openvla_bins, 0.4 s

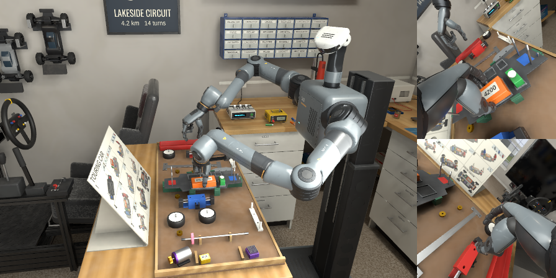R -79 -10 1485, 0 91 41, -95 12 -29, 29, tips 17 15 123, 26 77 124, 6 44 75, -13 41 67. L -20 165 1255, -2 90 43, 14 43 -89, 41, tips 16 -18 123, 26 -75 125, 6 -75 125, -14 -43 56. Base. Camera 737, 1 -91 -41

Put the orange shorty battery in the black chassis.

128 128 128 128 128 128 78 128 128 128 128 128 128 128 128 128 128 128 128 130 127 131 128 121 124 69 128 129 128 128 128 128 128 128 128 128 128 128 128 128 128
